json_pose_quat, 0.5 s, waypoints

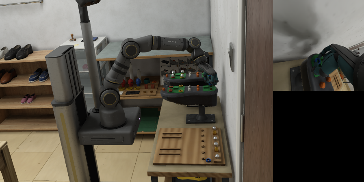R 567 52 180, 1 -2 -100, 64 -77 2, 7, tips 15 25 90, 15 52 92, 6 37 55. Base. Camera 515 -1448 790, -20 90 -38, 98 17 -11
{"arm": {"position": [0.567, 0.052, 0.180], "rotation": [0.011, 0.940, 0.341, 0.002], "gripper": 0.007, "thumb": [0.015, 0.025, 0.090], "index": [0.015, 0.052, 0.092], "middle": [0.006, 0.037, 0.055]}, "base": [0.000, 0.000, 0.000]}

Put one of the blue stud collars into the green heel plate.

{"arm": {"position": [0.567, 0.051, 0.177], "gripper": 0.004, "thumb": [0.014, 0.027, 0.089], "index": [0.016, 0.048, 0.090], "middle": [0.006, 0.038, 0.054]}}
